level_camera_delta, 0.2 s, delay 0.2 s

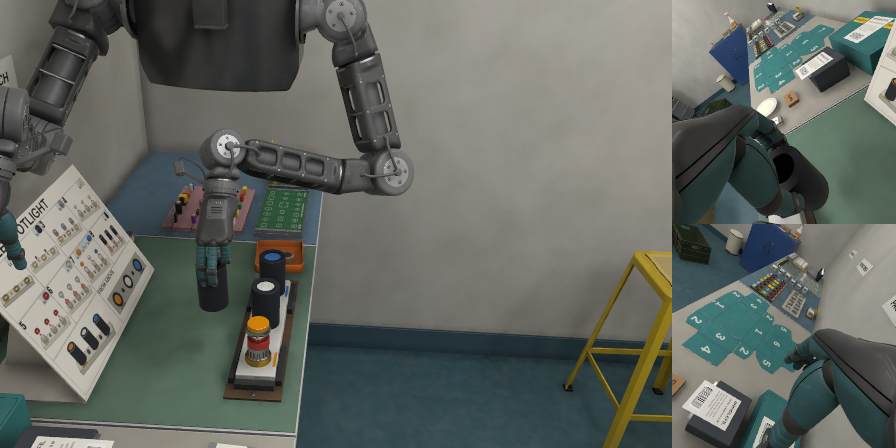R -409 463 634, 0 100 0, -3 0 -100, 96, tips 15 -12 123, 21 106 124, 4 106 125, -13 107 122. L -200 628 938, 0 100 0, -5 0 100, 49, tips 15 -13 124, 24 -77 126, 6 -77 125, -10 -42 56. Base. Camera 1626, 2 48 87, 100 -5 0

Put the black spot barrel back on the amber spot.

R500500500 L574470447500464500485t501481497i499510498m500508498r500501500 B500500500
